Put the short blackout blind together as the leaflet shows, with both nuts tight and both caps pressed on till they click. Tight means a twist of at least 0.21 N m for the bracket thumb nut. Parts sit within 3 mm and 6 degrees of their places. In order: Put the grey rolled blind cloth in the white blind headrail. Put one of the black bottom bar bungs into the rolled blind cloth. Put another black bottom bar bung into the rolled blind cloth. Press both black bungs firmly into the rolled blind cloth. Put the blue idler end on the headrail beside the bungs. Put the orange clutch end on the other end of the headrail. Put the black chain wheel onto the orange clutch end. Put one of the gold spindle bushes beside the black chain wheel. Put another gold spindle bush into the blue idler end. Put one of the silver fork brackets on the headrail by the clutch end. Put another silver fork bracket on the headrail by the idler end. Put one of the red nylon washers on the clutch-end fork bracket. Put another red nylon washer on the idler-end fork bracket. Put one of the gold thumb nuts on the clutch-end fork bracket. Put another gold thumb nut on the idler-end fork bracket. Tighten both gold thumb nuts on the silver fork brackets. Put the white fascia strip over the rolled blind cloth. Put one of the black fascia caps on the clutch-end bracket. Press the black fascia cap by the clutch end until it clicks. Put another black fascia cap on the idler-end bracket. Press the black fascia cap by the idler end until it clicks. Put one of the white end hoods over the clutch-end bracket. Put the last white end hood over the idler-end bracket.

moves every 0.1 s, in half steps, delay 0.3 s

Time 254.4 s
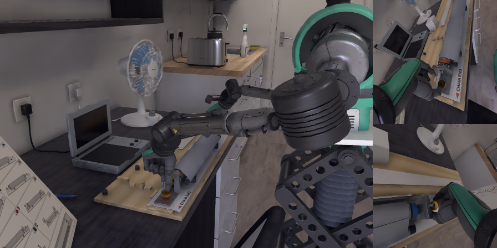C519 R526619561503600499448502585018t515524624i515569625m507545563r490543556l478542551e619582566 L483611441500600500532500405021t515478624i515428625m507456574r490460566l479461559e543536360

R500490502m500500506r500500503l501498504 L500488500
R500478502m500499505r500500502l501499504 L500476500
R500460500t500499501m500500502r500500502l501500504 L500458500
R500444500m500500502r500500502 L500448500
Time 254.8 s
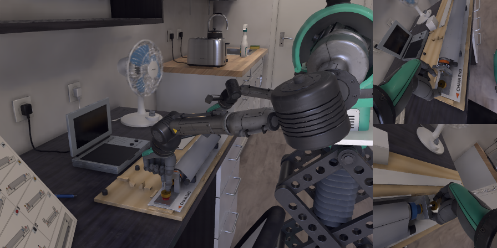C519 R526619562503600499448502586019t515523624i515571626m507544569r490541561l478540555e619582566 L483611441500600500532500405021t515478624i515428625m507456574r490460566l479461559e543536360

R500444500r500500502l500500502 L498450500
R500456500r500500502 L500462500
R500476500 L500480500
Rr500499501
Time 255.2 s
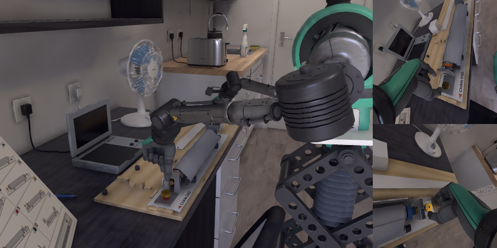C519 R526610562503600499448502585020t515522625i515571626m507544573r490541564l479539559e618581567 L483602441500600500532500405021t515478624i515428625m507456574r490460566l479461559e543532358

Rr500499501
hold
B499500500
B490498500
B475495500
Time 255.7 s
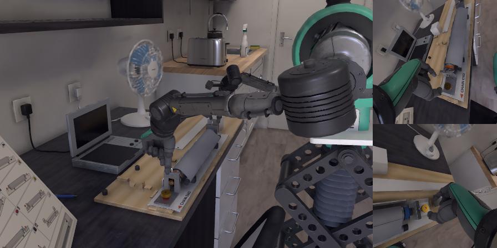C519 R526605562503600499448502585020t515522625i515571626m507544574r490540566l479539560e616581568 L483598441500600500532500405021t515478624i515428625m507456574r490460566l479461559e544530358

B461493500
B456492500
B461493500
B476496500
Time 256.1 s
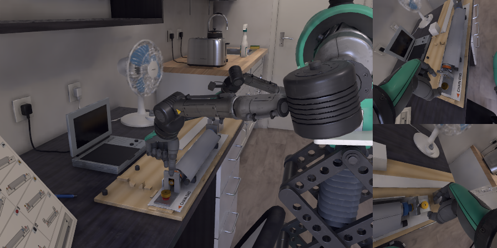C519 R531606561504600499448503585020t515522625i515571626m507544574r490540566l479539560e620581567 L487599440501600500532500405021t515478624i515428625m507456574r490460566l479461559e548530357

hold
hold
hold
hold
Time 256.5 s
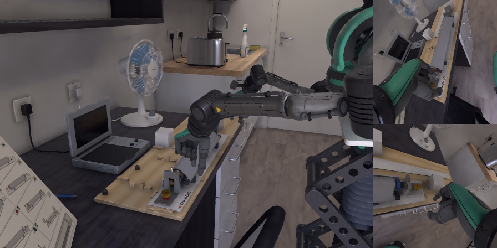C519 R548605558502600499448502585020t515522625i515571626m507544574r490540566l479539560e636581564 L505597437499600500532501405021t515478624i515428625m507456574r490460566l479461559e564530354

hold
hold
hold
hold
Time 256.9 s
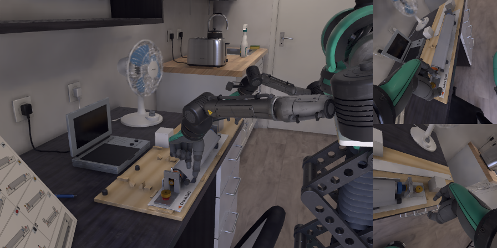C519 R545606558503600499448502585020t515522625i515571626m507544574r490540566l479539560e635581564 L501599437501600500532500405021t515478624i515428625m507456574r490460566l479461559e563530354

hold
hold
R500500500500492500500 L500500500500492500500
R496502501500484502500 L494504501500484502500
